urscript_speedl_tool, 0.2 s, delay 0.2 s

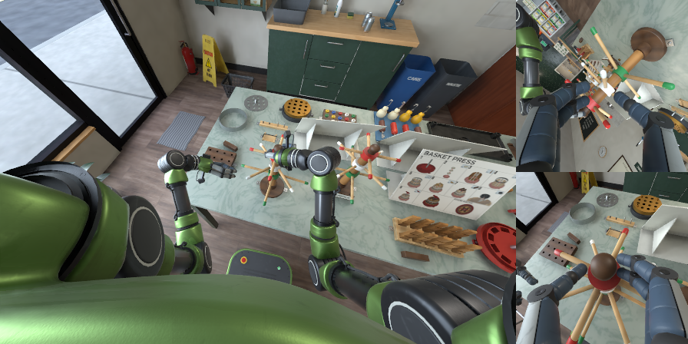R 80 549 420, -16 65 74, 98 0 22, 42, tips 0 -30 146, 12 29 146, -12 29 147. L -112 639 375, 93 35 -8, -17 63 75, 34, tips 0 26 145, 12 -25 147, -12 -25 147. Base. Camera 898, 0 86 50, 100 0 0

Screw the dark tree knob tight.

speedl(in_tool([-0.001, 0.001, -0.001, 0.07, 0.03, -0.08]), a=5) # right
rq_move(170) # right
set_thumb([0.000, 0.000, 0.000]) # right
set_index([0.000, 0.000, 0.000]) # right
set_middle([0.000, 0.000, 0.000]) # right
speedl(in_tool([-0.001, 0.002, 0.001, 0.00, 0.00, 0.00]), a=5) # left
rq_move(187) # left
set_thumb([0.000, 0.000, 0.000]) # left
set_index([0.000, 0.000, 0.000]) # left
set_middle([0.000, 0.000, 0.000]) # left
set_base([0.000, 0.000, 0.00])
